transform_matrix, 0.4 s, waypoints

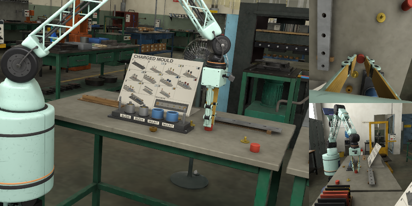R 497 -647 46, 0 0 -100, -100 -1 0, 35. Base. Camera -1044 -1097 481, 88 42 -23, 44 -89 8
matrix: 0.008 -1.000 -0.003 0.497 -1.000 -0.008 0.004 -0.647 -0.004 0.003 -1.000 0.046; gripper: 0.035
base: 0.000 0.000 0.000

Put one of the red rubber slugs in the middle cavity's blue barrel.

matrix: 0.008 -1.000 -0.002 0.498 -1.000 -0.008 0.003 -0.629 -0.003 0.002 -1.000 0.082; gripper: 0.026
